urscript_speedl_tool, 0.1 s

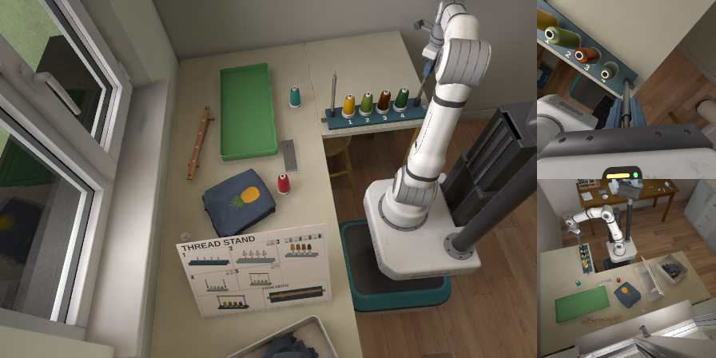R 473 912 959, 0 100 0, 69 0 72, 14. Base. Camera 1907, -9 85 51, 99 11 0

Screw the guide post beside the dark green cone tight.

speedl(in_tool([0.000, 0.000, 0.000, -0.02, -0.03, 0.17]), a=5)
rq_move(235)
set_base([0.000, 0.000, 0.00])
